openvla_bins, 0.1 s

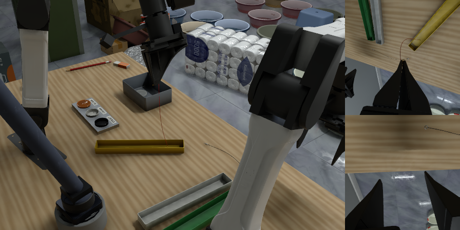R 301 76 768, -1 83 56, -71 -40 58, 75. L -41 -82 859, 26 94 22, -35 -12 93, 3. Camera 609, 0 -83 -55

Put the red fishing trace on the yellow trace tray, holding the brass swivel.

128 128 128 128 128 128 255 114 132 129 134 132 134 0
